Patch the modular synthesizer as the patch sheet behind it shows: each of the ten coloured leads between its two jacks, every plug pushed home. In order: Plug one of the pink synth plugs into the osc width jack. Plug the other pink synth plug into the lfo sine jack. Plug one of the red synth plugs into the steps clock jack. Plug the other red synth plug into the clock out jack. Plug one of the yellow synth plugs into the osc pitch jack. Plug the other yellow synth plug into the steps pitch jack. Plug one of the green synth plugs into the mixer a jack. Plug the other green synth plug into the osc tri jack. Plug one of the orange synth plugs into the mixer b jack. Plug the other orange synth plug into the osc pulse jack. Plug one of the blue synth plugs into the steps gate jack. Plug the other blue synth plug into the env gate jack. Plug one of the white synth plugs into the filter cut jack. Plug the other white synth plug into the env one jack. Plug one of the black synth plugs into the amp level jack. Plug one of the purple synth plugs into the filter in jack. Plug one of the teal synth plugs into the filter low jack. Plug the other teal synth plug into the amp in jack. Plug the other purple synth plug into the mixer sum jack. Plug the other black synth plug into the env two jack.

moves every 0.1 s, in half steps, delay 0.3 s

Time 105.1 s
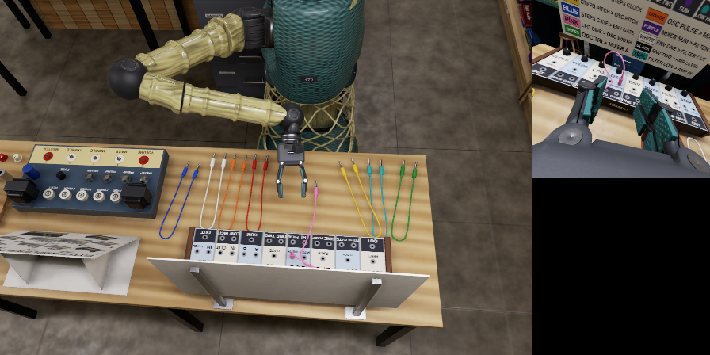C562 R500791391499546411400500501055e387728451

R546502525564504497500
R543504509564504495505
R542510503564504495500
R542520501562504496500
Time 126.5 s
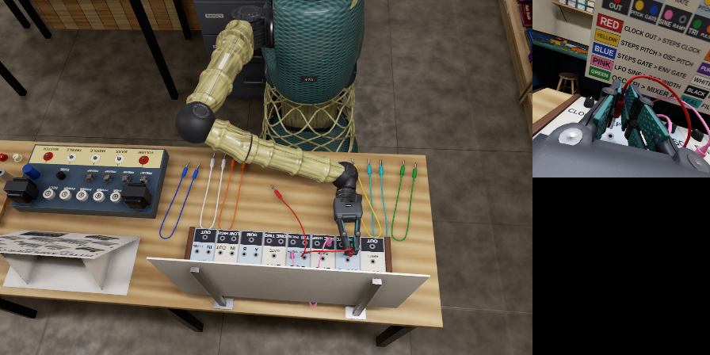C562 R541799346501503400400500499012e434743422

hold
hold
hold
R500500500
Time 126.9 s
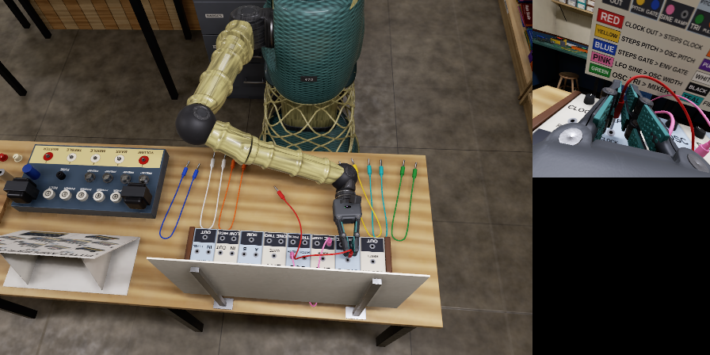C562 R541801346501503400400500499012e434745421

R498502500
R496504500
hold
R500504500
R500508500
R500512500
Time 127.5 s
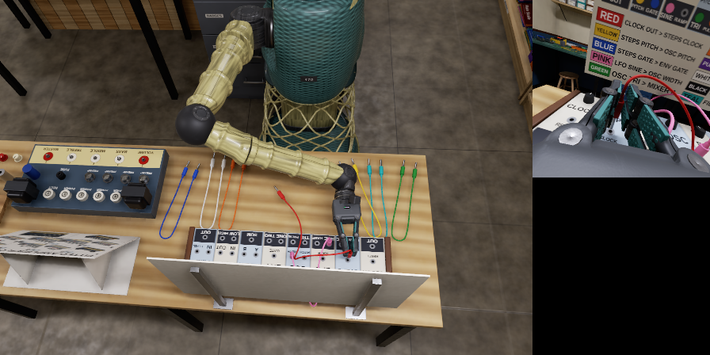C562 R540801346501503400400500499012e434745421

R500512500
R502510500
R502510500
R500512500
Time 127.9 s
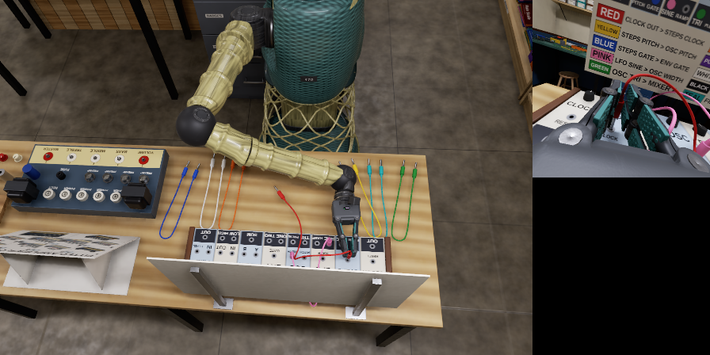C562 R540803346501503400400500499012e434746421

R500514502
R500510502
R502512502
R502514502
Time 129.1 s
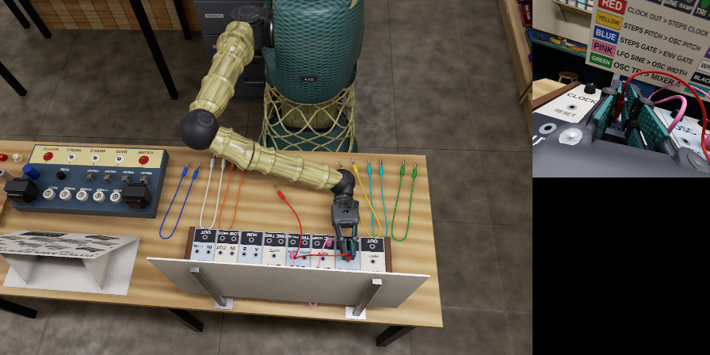C562 R540809346501501400400500499012e436750420

R500520502
R500522500
hold
hold
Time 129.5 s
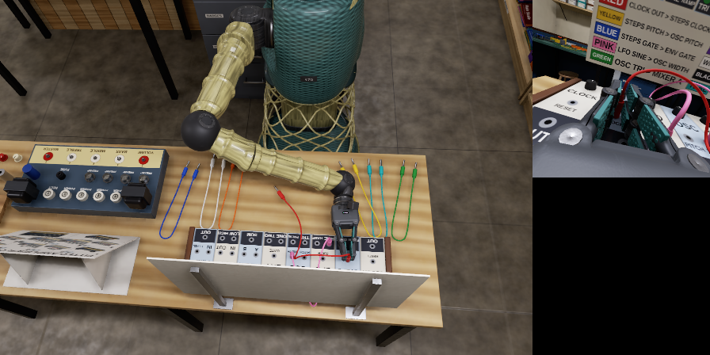C562 R540811346501501400400500499012e437751420

R500512500504500500510
R500504502504500500508
R500492506504500500500
R499482516
R501488540
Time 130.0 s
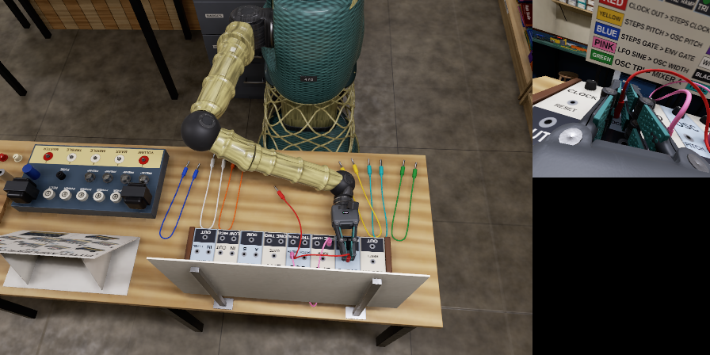C562 R540812346501501400400500499016e437751420

R500492560
R499486574
R499476576498500500513
R500466558
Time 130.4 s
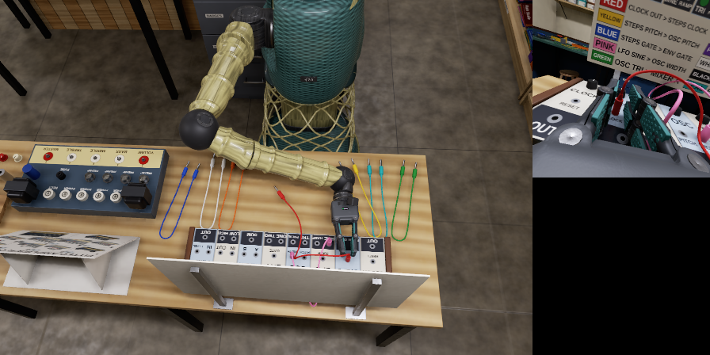C562 R540810351501503400400500499020e435750420

R500458534500500500531e497466508
R501466516
R500478506
hold
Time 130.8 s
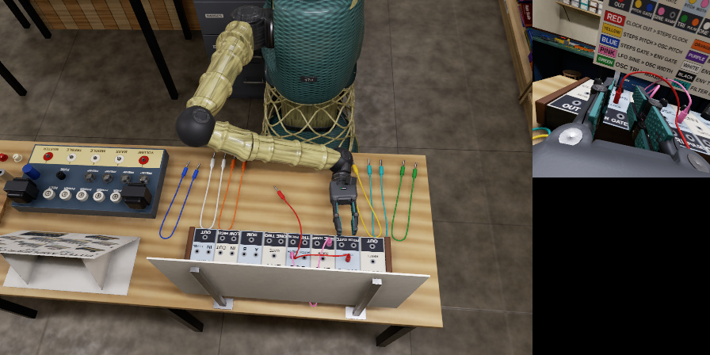C562 R540805365501502400400500499033e433747421

hold
hold
R502494500
R500484500
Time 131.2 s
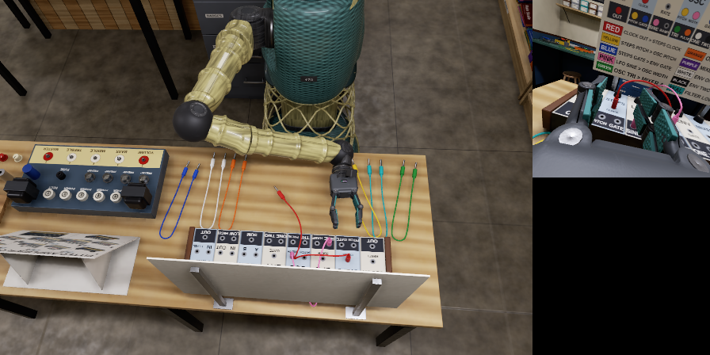C562 R540800367501503400400500499056e433742423

R500470504502500500500
R501460510508500501500
R504466522518500501500
R503480536530500500500
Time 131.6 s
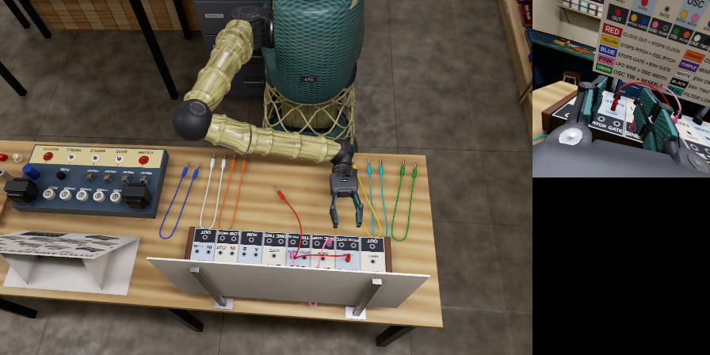C562 R540798367501503400400500499056e432741423

R502494552546500501500
R496498562556500500500
R485502571560500502500
R469504572560500502500
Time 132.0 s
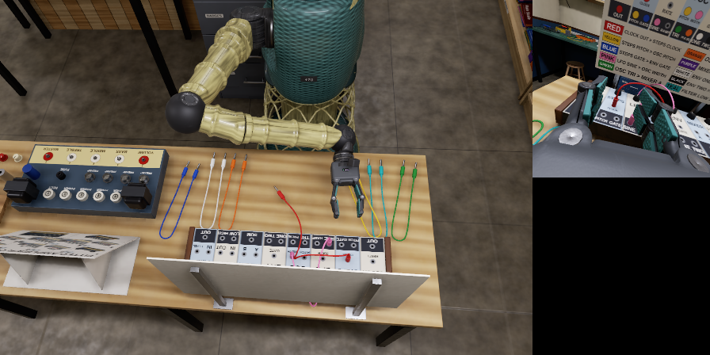C562 R540792373501520402400500499056e429736425

R453504574562500502500
R441504570562500500500
R434502559562496502500
R431502547562490502503
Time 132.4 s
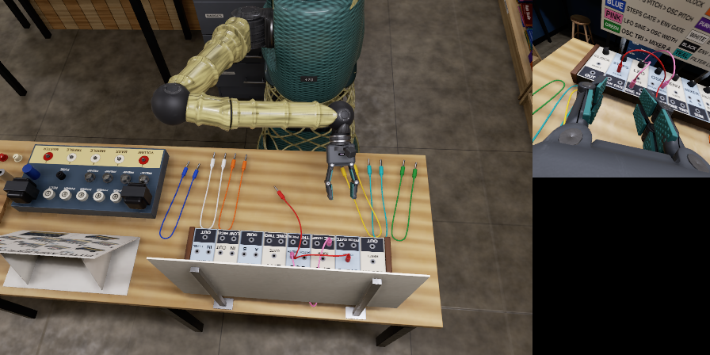C562 R536793389501560420400500499056e420732430

R430502531562484504500e424526535
R427502517563480506504e438534529
R426502509559476508500e451534522
R428504507553474510500e463530515
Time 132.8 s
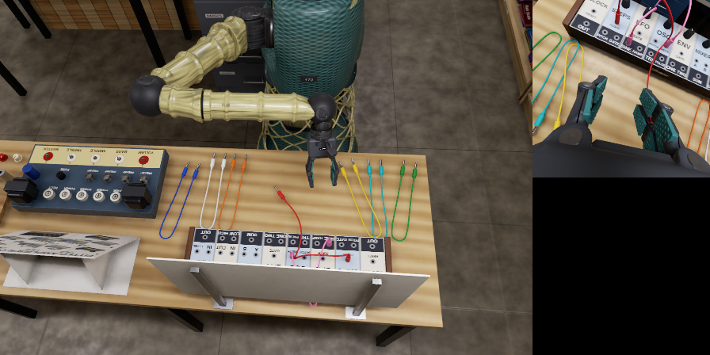C562 R522793401503589454400500494058e403732438

R428510507539472509500e467528514
R428522505527472508500e463530519
R432542505515476507503e461534521
R444562504504480504500e461540521
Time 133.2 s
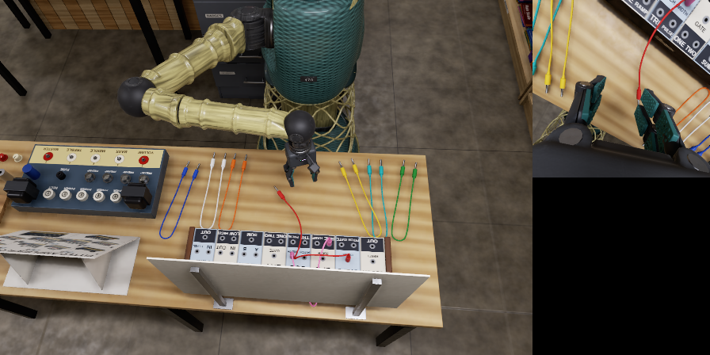C562 R506793404502600494403501475060e391739444

R464578503500488502500e473542512
R480582499500494500500e486542503
R494576500e492538499
R498560500
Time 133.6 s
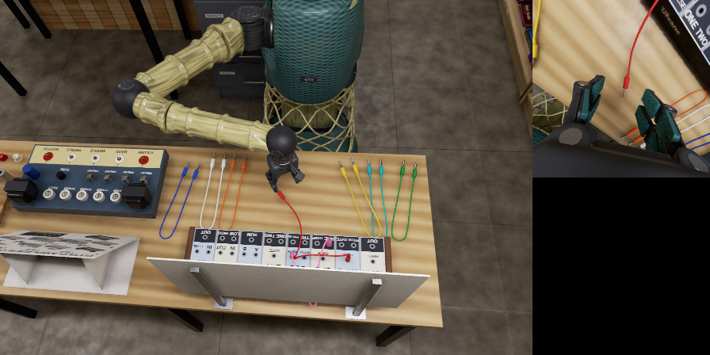C562 R493804405499600502409500459063e383747448

R500538500
R500520500
hold
hold
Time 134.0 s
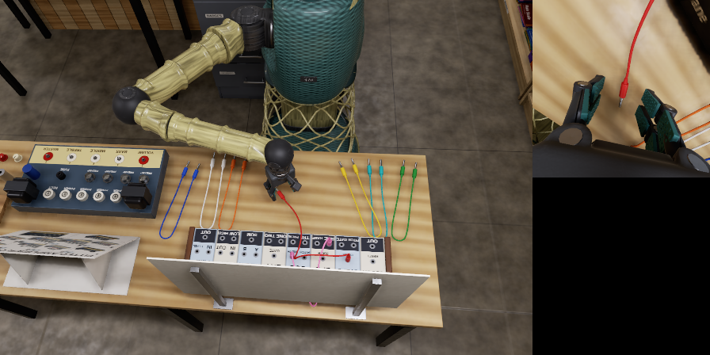C562 R491819405499600503409501458063e380755448

hold
hold
R502500500500498500465
R502502496
R503504492500496500500
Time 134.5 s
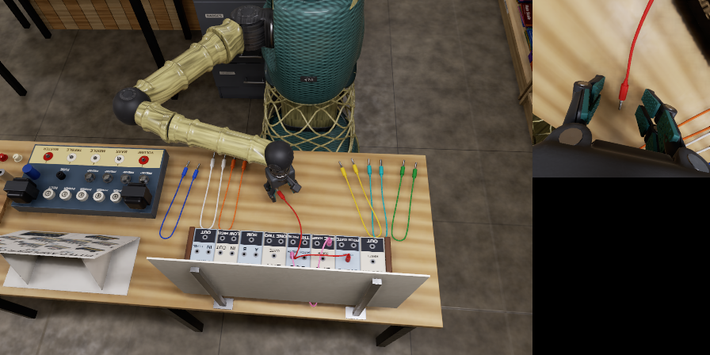C562 R491820405499600502409501458063e380756448

R503506490500494500500
R503506492
R503506492500496502500
R503506492500494502500
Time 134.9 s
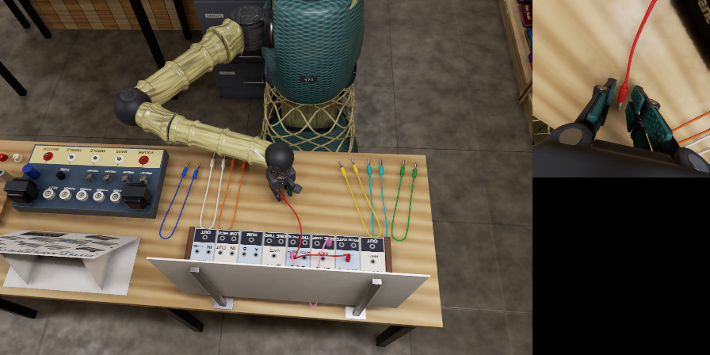C562 R492821404499600502411501455028e381756448

R503506492500494500500
R504508494
R502508494500498500500
R502510494500498500500
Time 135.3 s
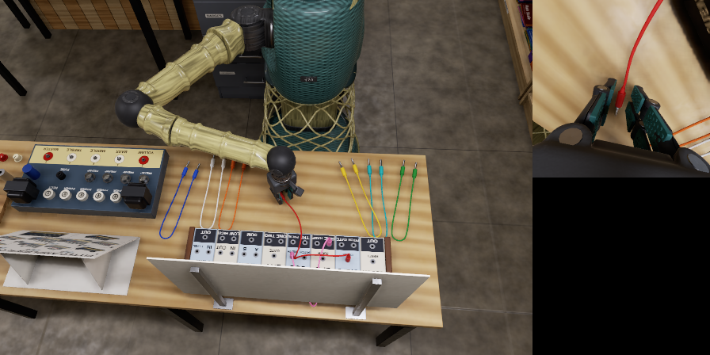C562 R492823402499600503412500452028e382756446

R502510496500498500500
R502512500
R502512500
R500512500
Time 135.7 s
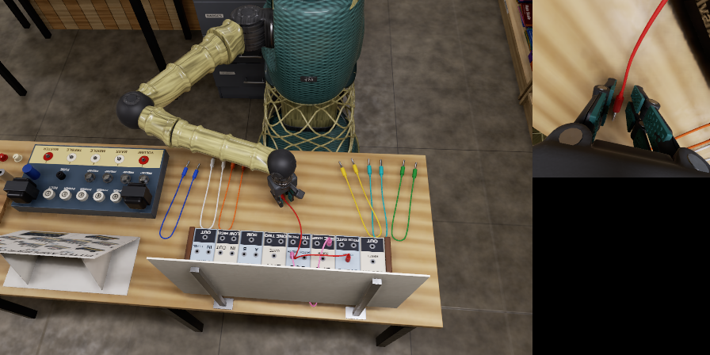C562 R492825400499600503413500450028e383757446

R500510500
R500510500
R500500500
hold
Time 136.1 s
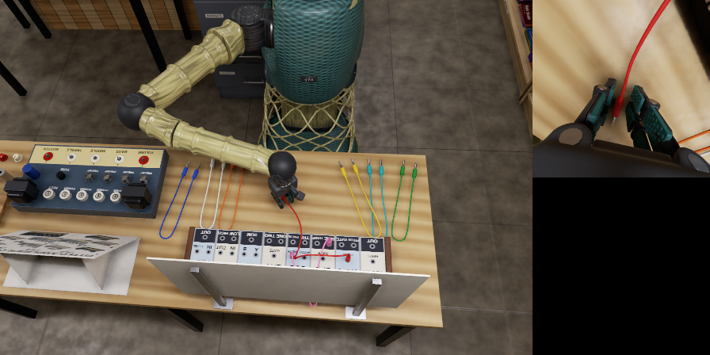C562 R492827400499600503413500450028e383758445

hold
hold
hold
hold
R502500500500500500472
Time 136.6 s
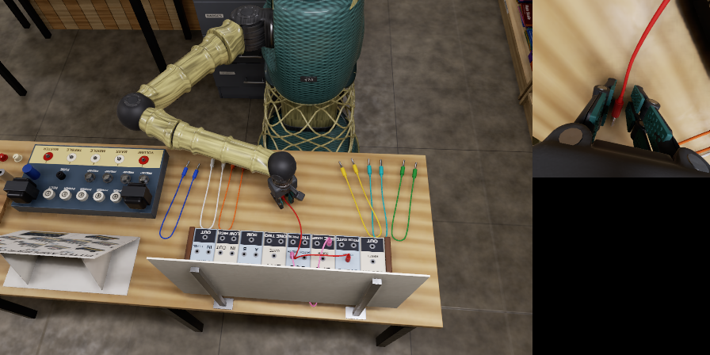C562 R492827400499600503413500450028e383758445

hold
hold
hold
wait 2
R500492502
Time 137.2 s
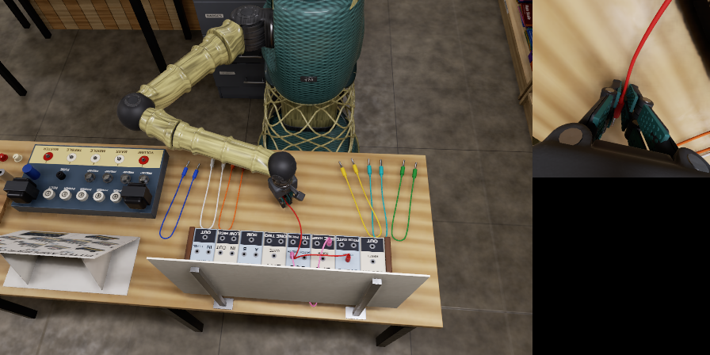C562 R493827400499600503413500450012e383758445

R500482502
R500458500
R502430500498500500500
R510400497496500498500e504456506
R524384492494502496500e512452501
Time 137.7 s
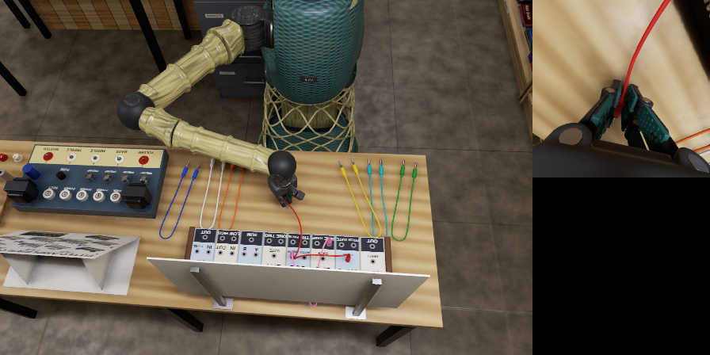C562 R492826400499600502413500450012e383758445

R548386476483508491500e524448494
R576402463471512486500e537450485
R603430453461514481500e548464474
R618458445454516479500e554478466
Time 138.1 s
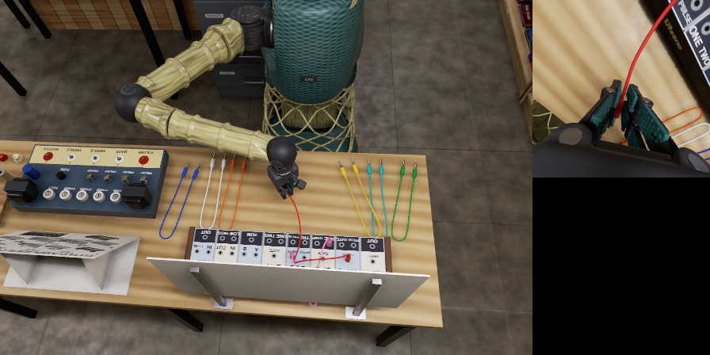C562 R495806399501600499413500451012e384748447

R624482439450518477500e565486459
R624494439448518478500e577494454
R624498441446518480500e587498452
R624498441447518484500e601500449
